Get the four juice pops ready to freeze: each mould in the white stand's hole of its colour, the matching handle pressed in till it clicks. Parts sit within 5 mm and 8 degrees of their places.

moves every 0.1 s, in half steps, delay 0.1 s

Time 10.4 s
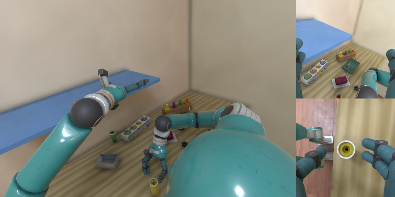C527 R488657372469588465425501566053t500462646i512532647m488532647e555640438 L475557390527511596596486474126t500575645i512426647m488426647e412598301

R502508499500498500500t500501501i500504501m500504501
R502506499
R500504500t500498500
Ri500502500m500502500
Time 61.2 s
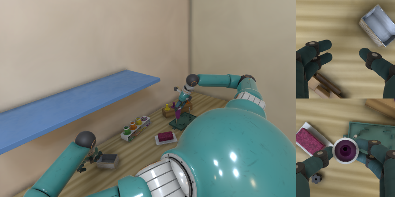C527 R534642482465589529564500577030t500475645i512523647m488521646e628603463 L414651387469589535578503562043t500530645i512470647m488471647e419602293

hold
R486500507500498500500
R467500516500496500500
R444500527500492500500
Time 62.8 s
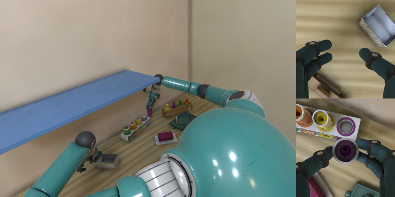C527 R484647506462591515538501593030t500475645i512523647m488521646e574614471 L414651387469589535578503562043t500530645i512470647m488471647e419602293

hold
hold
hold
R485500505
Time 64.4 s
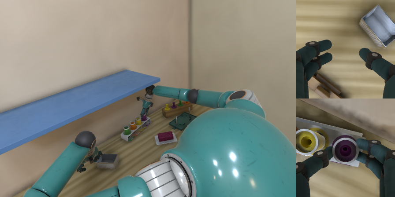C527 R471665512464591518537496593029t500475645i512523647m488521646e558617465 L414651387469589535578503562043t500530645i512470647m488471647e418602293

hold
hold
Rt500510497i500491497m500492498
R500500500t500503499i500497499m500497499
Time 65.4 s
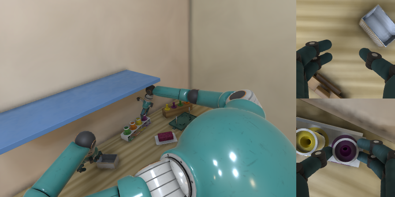C527 R471665512464591518537496593037t500472645i512526647m488525647e558617465 L414651387469589535578503562043t500530645i512470647m488471647e419602293

R508450504501504502500
R522440509501510504500t500504500i500495500m500495500
R550448520503518508500
R575468532503524509500t500504500i500495500
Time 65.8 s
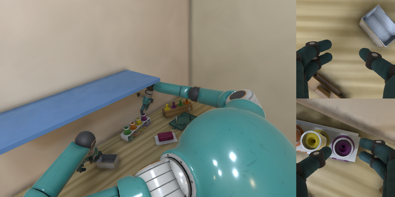C527 R472657512463591519539496592043t500469645i512529647m488529647e561614468 L414651387469589535578503562043t500530645i512470647m488471647e419602293

R592486537503528509500t500504500i500496500m500497500
R596494538506530511500t500502500e601506510
R598500537509532512500t500506499i500494499m500494499
R595500538509532512500t500501500i500498500m500498500
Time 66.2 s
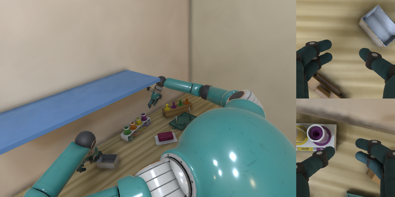C527 R491650520461587531558497582031t500475645i512523647m488523647e581615471 L414651387469589535578503562043t500530645i512470647m488471647e419602293

R594502536508534510500t500501500i500501500m500501500
R594500536510534509500m500502500
R592502537510534509500i500502500m500502500
R595502538510534509500
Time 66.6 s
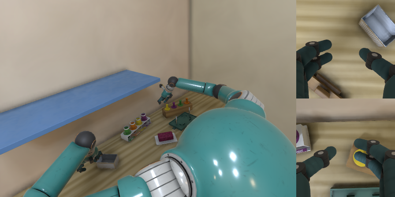C527 R511650529463581545576498565028t500477645i512522647m488522647e599616470 L414651387469589535578503562043t500530645i512470647m488471647e419602293

R597500539512532509500e570488483
R596500538511530507500e566484483
R591500535510528505500e557488482
R584502532508522504500e547490483
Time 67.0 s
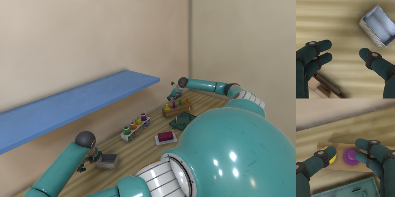C527 R532650538471575559589500545029t500477645i512522647m488522647e615615467 L414650387469589535578503562043t500530645i512470647m488471647e419602293

R565500526507516502500e536490487
R545502518504510501500
R520500510503504501500
hold
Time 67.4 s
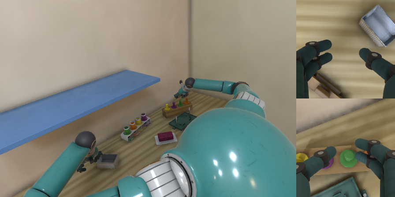C527 R546651543477572566594500533029t500477645i512523647m488522647e623613464 L414651387469589535578503562043t500530645i512470647m488471647e419602293

hold
hold
R499518498
R496538495t500503500i500496500m500496500
R496554495t500504500i500495500m500495500
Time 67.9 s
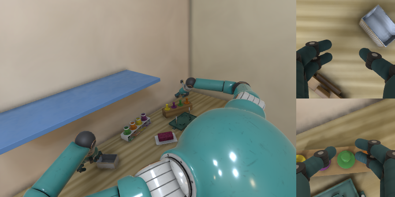C527 R547651544477571567595500533029t500477645i512523647m488522647e623613463 L414651387469589535578503562043t500530645i512470647m488471647e419602293

R499558498i500495500
R502552499t500504500i500495500m500495500
R500536500t500504500i500495500m500495500
R499518498i500495500m500495500
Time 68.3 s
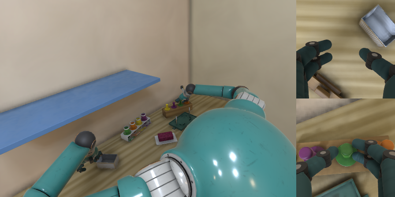C527 R547663544477571566595500533020t500481645i512517647m488518647e622619462 L414651387469589535578503562043t500530645i512470647m488471647e418602293

Rt500504501i500495500m500495500
R500500500t500504501i500495500m500495500
Rt500502500i500495500m500495500
Ri500499499m500499499
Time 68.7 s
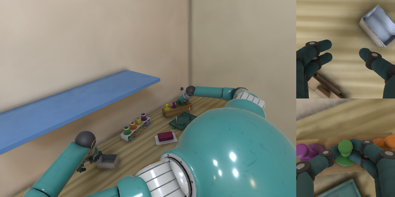C527 R546665543477571567595500533011t500484646i512513647m488513647e622621462 L414651387469589535578503562043t500530645i512470647m488471647e419602293

Rt500506497i500496498m500496498
Rt500511496i500493497m500494497
Rt500513494i500491496m500491496
R500496500t500512495i500491496
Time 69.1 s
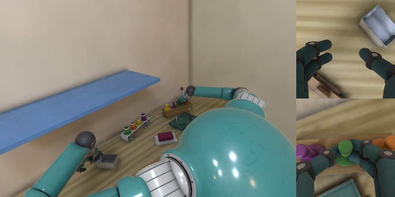C527 R546665544477571566595500533009t500486645i512512647m488512646e622621462 L414651387469589535578503562043t500530645i512470647m488471647e419602293

R500484500
R500470500e502478506
R498450501
R498436501
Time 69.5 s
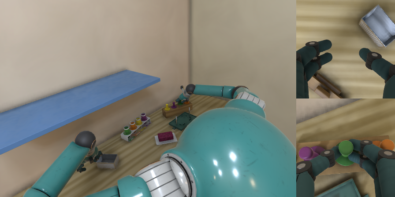C527 R547661543477571567595500533008t500486645i512511646m488511646e622619462 L414650387469589535578503562043t500530645i512470647m488471647e419602293

R494430494498498501500
R485428482498494501500
R465444462499490498500
R447464441499488498500e492486507
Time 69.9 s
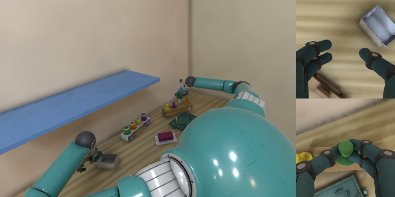C527 R544646541475571566594500535008t500486645i512511646m488511646e623612464 L414651387469589535578503562043t500530645i512470647m488471647e419602293

R432482429498486501500e484498508
R427492428498482501500e477510508
R421500428497480499500e468518512
R418502432497480499500e460520512
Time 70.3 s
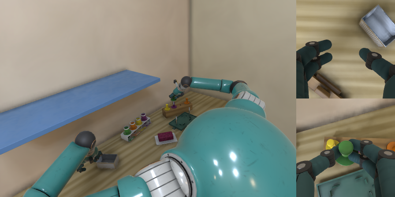C527 R530642525468572562589500546008t500486645i512511646m488511646e620611465 L414651387469589535578503562043t500530645i512470647m488471647e419602293

R415500435498480501500e452520513
R416498437498478501500
R414502438497478499500
R413500442497478499500
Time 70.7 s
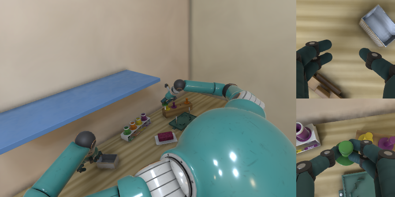C527 R512643511459573555581500559008t500486645i512511646m488511646e610616468 L414651387469589535578503562043t500530645i512470647m488471647e419602293

R409500441497476499500e433514509
R411500443497478499500e431510508
R410498445498478501500e427510505
R410502445498478501500e426512501
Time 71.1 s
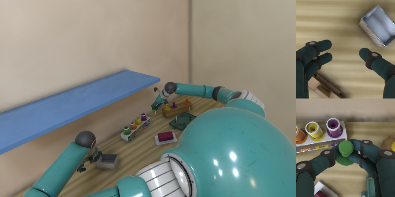C527 R493642498452574547570500571008t500486645i512511646m488511646e595619470 L414651387469589535578503562043t500530645i512470647m488471647e419602293

R410500445500478500500e423508498
R412500445499480498500e421506494
R409500443499482498500e418502491
R412500445498484501500e421500488
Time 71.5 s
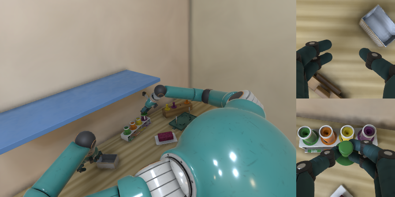C527 R474642485446575539558500581008t500486645i512511646m488511646e579621469 L414651387469589535578503562043t500530645i512470647m488471647e419602293

R416500445498484501500
R426500448500486500500
R443500459500490500500
R463500473
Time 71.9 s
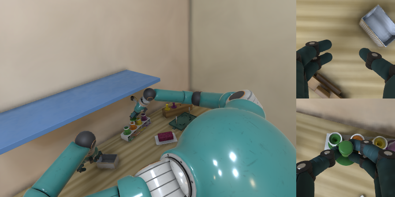C527 R457643473443575532549500587008t500486645i512511646m488511646e563621466 L414651387469589535578503562043t500530645i512470647m488471647e418602293

R483500487500498500500
hold
R500498500
hold
R498500501
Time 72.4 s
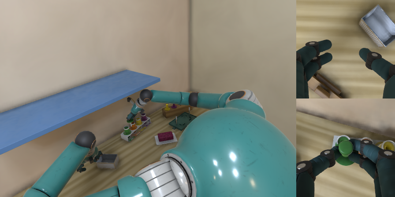C527 R453642471442575531548500588008t500486645i512511646m488511646e558621464 L414651387469589535578503562043t500530645i512470647m488471647e419602293

R487502505
R472504510502500499500
R457514516504500501500
R453526517504500501500
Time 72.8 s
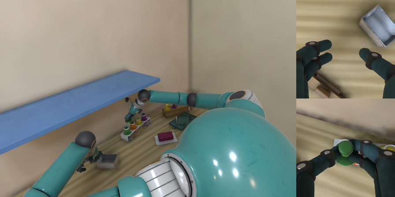C527 R449643472442575532548499588008t500486645i512511646m488511646e555621463 L414651387469589535578503562043t500530645i512470647m488471647e419602293

R468538512e476504487
R487542505502500499500
R499542503
R501536497
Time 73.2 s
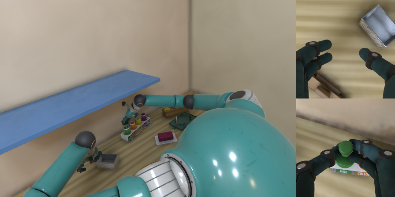C527 R443651475443575533548498588008t500486645i512511646m488511646e550622460 L414651387469589535578503562043t500530645i512470647m488471647e418602293

R501530497
R500524500
R501522502
R500520500
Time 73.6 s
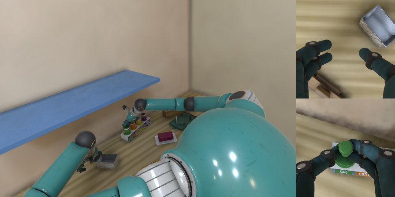C527 R443657474443575533548498588008t500486645i512511646m488511646e551625459 L414651387469589535578503562043t500530645i512470647m488471647e418602293

R502522499
R502530499
R502538499
R500542500
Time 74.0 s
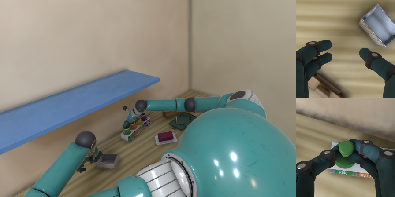C527 R443658474441574534548497588008t500487645i512511646m488512645e551627458 L414650387469589535578503562043t500530645i512470647m488471647e419602293

R500542500
hold
hold
hold
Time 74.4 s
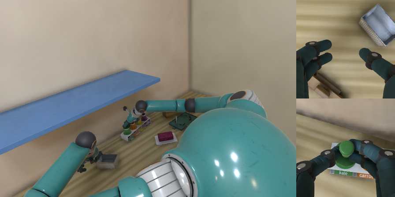C527 R443658474441573535548497588007t500487644i512512646m488512644e551627458 L414651387469589535578503562043t500530645i512470647m488471647e419602293

R503532501t500508497i500493498m500493499
R503522501t500503499i500498499m500497500
R501512502t500499500i500501500m500501500e501494502
R501506502t500498500i500502500m500502500
R501502502t500496500i500503500m500504500
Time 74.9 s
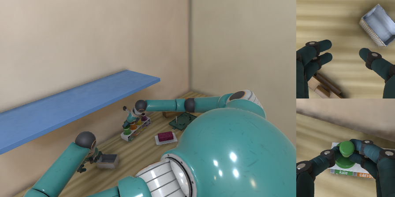C527 R443658474442574534547497588009t500487644i512513646m488513645e551626459 L414651387469589535578503562043t500530645i512470647m488471647e418603293

R500498500t500496500i500504500m500505501
R500496500t500493501i500507500m500509502
R500492500t500494501m500510502
R501478502i500505500m500505501
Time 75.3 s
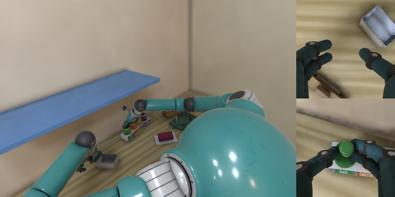C527 R443658474443575533548497588018t500482644i512517646m488517645e551626459 L414650387469589535578503562043t500530645i512470647m488471647e419602293

R501464502
R508450505500502500500
R520448514499504498500t500498500i500501500
R543458531497508499500
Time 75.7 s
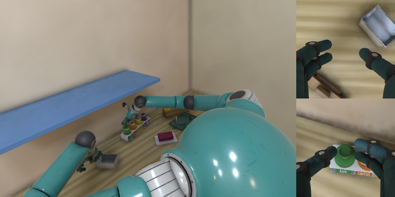C527 R444650475443575534548497588027t500478645i512522646m488522646e551623460 L414650387469588535578503562043t500530645i512470647m488471647e419602293

R570474547497512499500t500499500e555486529
R589490557497516497500e571492532
R593496558497516497500e573496527
R597504557497518497500e576500522
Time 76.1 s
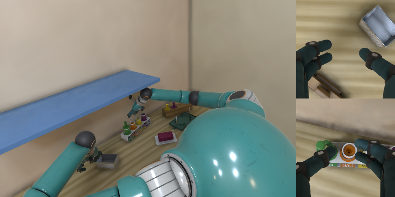C527 R457643484446576537555498583029t500476645i512522646m488522646e561619466 L414650387469588535578503562043t500530645i512470647m488471647e419602293

R595498557497520497500
R595502557496520495500
R595502557496520495500
R593502558497522497500e568488507
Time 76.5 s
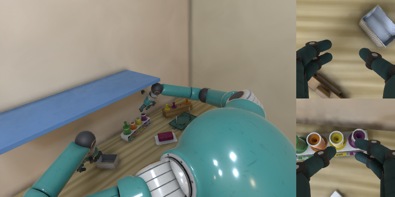C527 R478643497454578542566499575029t500476645i512522646m488522646e577619470 L414650387469589535578503562043t500530645i512470647m488471647e419602293

R593500562497522497500
R590500567495520498500
R587502571495520498500
R581502573497518497500
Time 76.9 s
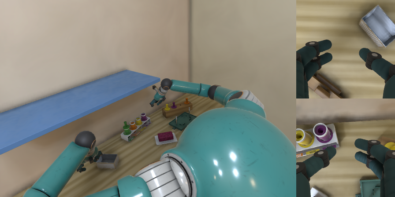C527 R498643511462580546577500564029t500476645i512522646m488522646e591617471 L414650387469589535578503562043t500530645i512470647m488471647e419602293

R578502576497518497500e540482500
R564510572497514499500e528486501
R550520563497512499500e516496498
R531530540
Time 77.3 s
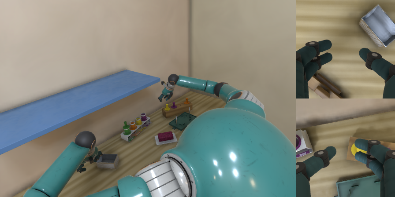C527 R514644526469582548584500554029t500476645i512522646m488522646e600614471 L414651387469589535578503562043t500530645i512470647m488471647e419602293

R512534517500506500500
R503526503
R500510500
hold
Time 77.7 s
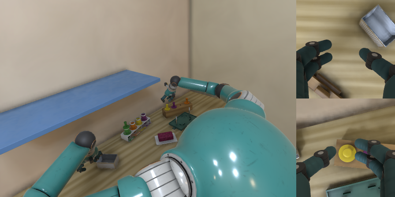C527 R518650532471582549587500550029t500476645i512522646m488522646e601616470 L414651387469589535578503562043t500530645i512470647m488471647e419602293

hold
R500518500
R502536499t500504500i500497500m500497500
R504552499i500496500m500496500
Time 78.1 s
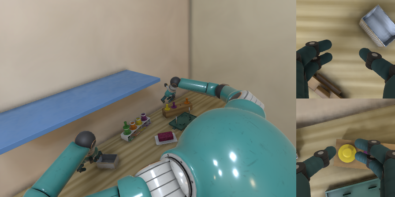C527 R518653532471582549587500550029t500476645i512522646m488522646e601616470 L414650387469589535578503562043t500530645i512470647m488471647e419602293

R502556499t500504500i500496500
R502550499t500504500i500496500m500496500
R500536500t500504500i500496500m500496500
R500518500t500504500i500496500m500496500
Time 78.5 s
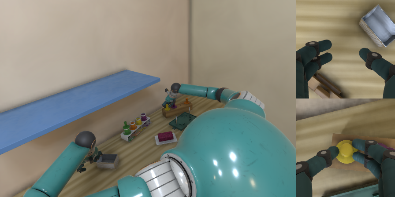C527 R518663532472582549587500550019t500482645i512518646m488518646e601621468 L414651387469589535578503562043t500530645i512470647m488471647e419602293

Rt500504500i500496500m500496500
Rt500504500i500496500m500496500
Rt500504500i500496500m500496500
Rt500499500i500495500m500496500
Rt500502499i500499499m500499499
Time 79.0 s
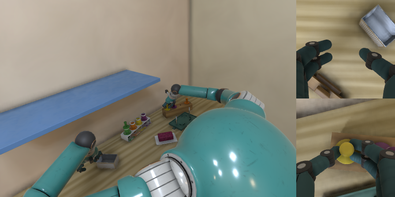C527 R518665532471582549587500550010t500486646i512513647m488513647e601623468 L414651387469589535578503562043t500530645i512470647m488471647e419602293

R500502500t500507497i500496498m500497498
Rt500512495i500494497m500494497
Rt500512495i500492497m500493497
hold
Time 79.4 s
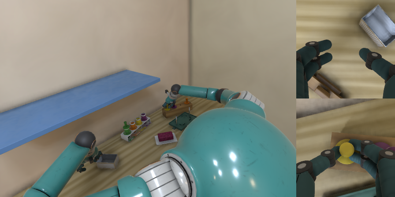C527 R518665532471582549587500550008t500487645i512512646m488512646e601623468 L414651387469589535578503562043t500530645i512470647m488471647e419602293

R500492500m500492498
R500478500
R498458501
R498442501e502468510
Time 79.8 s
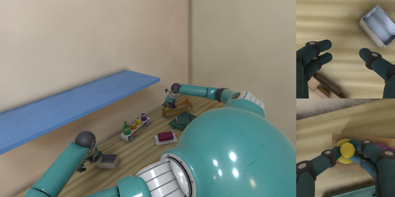C527 R518662532471582549587500550007t500488645i512512646m488512646e601622468 L414651387469589535578503562043t500530645i512470647m488471647e419602293

R496432499500496500500
R490430495499488498500
R475440484497478499500
R458458473497470499500
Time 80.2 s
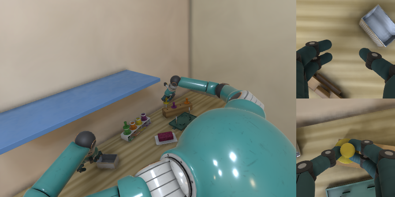C527 R517648531469582548584500555007t500488645i512512646m488512646e601615470 L414651387469589535578503562043t500530645i512470647m488471647e419602293

R445474465497466499500
R445488465497464499500
R447496466498464501500
R450500467498462501500
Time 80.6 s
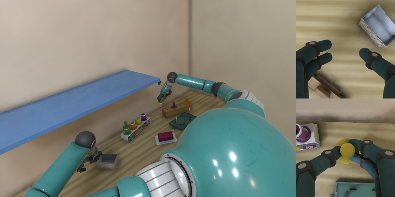C527 R506643523459583537567500574007t500488645i512512646m488512646e596613471 L414651387469589535578503562043t500530645i512470647m488471647e418602293

R451500469497462499500
R450498467497464499500e469496503
R452500468497464499500e469494503
R452500468498464501500
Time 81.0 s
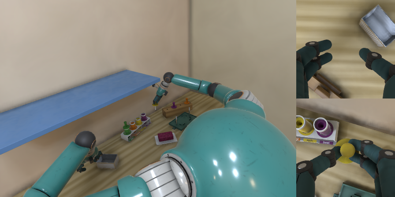C527 R495643516452584524544500590007t500488645i512512646m488512646e590614472 L414651387469589535578503562043t500530645i512470647m488471647e419602293

R450500467500464500500
R447500466499462498500
R442500463499464498500
R439500460499466498500
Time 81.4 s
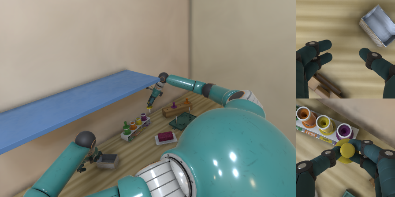C527 R484643508448585510518500598007t500488645i512512646m488512646e581613472 L414651387469589535578503562043t500530645i512470647m488471647e418602293

R445500465499470498500
R456500471500478500500
R472500482500486500500
R491500493
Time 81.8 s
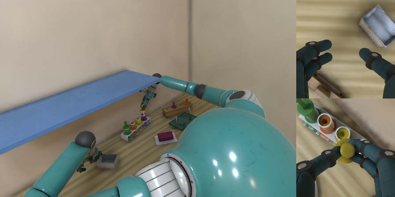C527 R473643501448585500499500600007t500488645i512512646m488512646e570613470 L414651387469589535578503562043t500530645i512470647m488471647e418602293

hold
hold
hold
R485500499502500499500
R467502497504500499500
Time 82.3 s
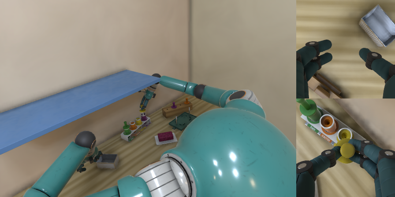C527 R473643500448586499497500600007t500488645i512512646m488512646e569613470 L414651387469589535578503562043t500530645i512470647m488471647e418602293

R453512494506500498500
R450524492508500497500
R466534493t500509497m500492497
R484540497
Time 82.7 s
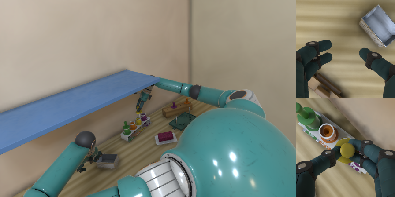C527 R464646499449586502497496600007t500488645i512512646m488512646e560612468 L414651387469589535578503562043t500530645i512470647m488471647e418602293

R498542501
R500536500
R500528500
R500522500
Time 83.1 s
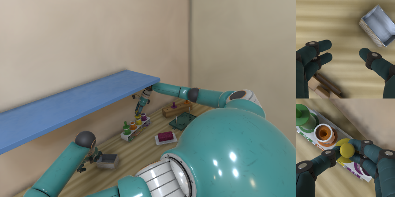C527 R462654499450586502497496600007t500488645i512512646m488512646e559616466 L414651387469589535578503562043t500530645i512470647m488471647e419602293

R502520499
R502522499
R502522499
R502528499
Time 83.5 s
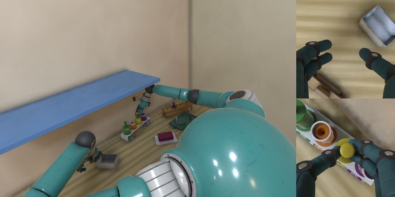C527 R462657499449586503497495600007t500488645i512512646m488512646e559618466 L414650387469589535578503562043t500530645i512470647m488471647e419602293

R502534499
R502540499
Rt500510495m500493497e499506498
hold
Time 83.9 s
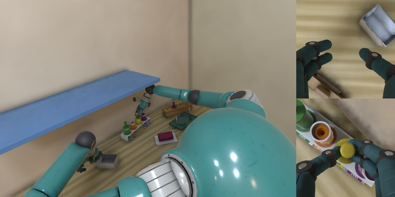C527 R462658499448585503497495600006t500488645i512512646m488512645e559619465 L414651387469589535578503562043t500530645i512470647m488471647e419602293

R503538501
R504538501498502494500
hold
hold
